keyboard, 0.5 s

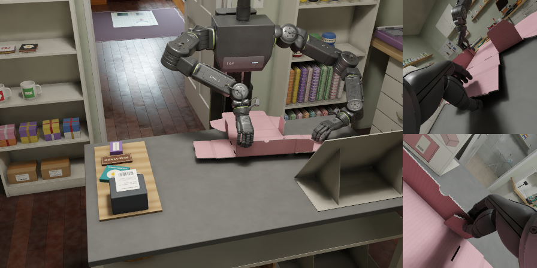R 190 884 1377, 0 100 0, 23 0 -97, 5, tips 12 30 103, 17 48 104, 3 46 104, -10 46 102, -23 45 92. L 513 943 1514, -44 87 -23, 77 50 40, 49, tips 13 -8 104, 18 -70 106, 3 -71 105, -10 -71 102, -22 -70 93. Base. Camera 975, 1 52 85, 100 -1 0

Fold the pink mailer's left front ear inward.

R> a1 f16 x5 thumb 0 5 -1 index 0 -2 0 middle 1 -1 -1 ring 0 -2 0 L> a21 s3 x11
